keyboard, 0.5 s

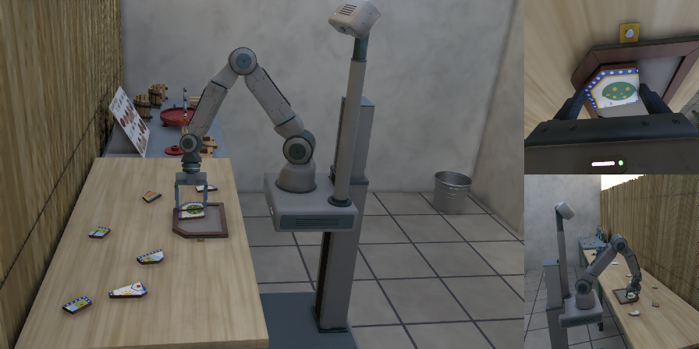R -209 856 1660, 5 92 -38, 99 0 14, 89. Base. Camera 895, 2 40 92, 100 -6 0

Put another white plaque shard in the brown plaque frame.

> a1 f7 w1 x13
